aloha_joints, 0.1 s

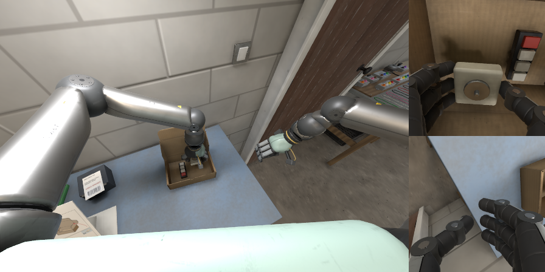R joints 97 76 -109 121 -62 9 44, 426 -287 160, 5 38 -92, -2 93 38, 7, tips 0 -13 145, 23 12 146, 0 12 146, -23 12 146. L joints 93 10 -115 101 -68 -9 102, 474 25 76, 13 5 -99, -21 98 2, 52, tips 0 35 145, 23 -34 146, 0 -34 147, -23 -34 147. Torso joints 787. Base. Head -3 52. Camera 130 -7 706, 61 -3 -79, -5 -100 0
[1.621, 0.172, -2.013, 1.765, -1.180, -0.163, 1.786, 0.41, 0.000, 0.035, 0.145, 0.023, -0.034, 0.146, 0.000, -0.034, 0.147, -0.023, -0.034, 0.147, 1.701, 1.332, -1.897, 2.113, -1.075, 0.165, 0.768, 0.06, 0.000, -0.013, 0.145, 0.023, 0.012, 0.146, 0.000, 0.012, 0.146, -0.023, 0.012, 0.146, 0.787, 0.000, 0.000, 0.000, -0.054, 0.906]

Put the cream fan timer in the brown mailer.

[1.568, 0.166, -2.043, 1.699, -1.136, -0.196, 1.730, 0.29, 0.000, 0.026, 0.143, 0.023, -0.028, 0.145, 0.000, -0.028, 0.146, -0.023, -0.028, 0.146, 1.701, 1.333, -1.897, 2.115, -1.075, 0.165, 0.768, 0.06, 0.000, -0.014, 0.145, 0.023, 0.012, 0.147, 0.000, 0.012, 0.147, -0.023, 0.012, 0.147, 0.787, 0.000, 0.000, 0.000, -0.057, 0.904]
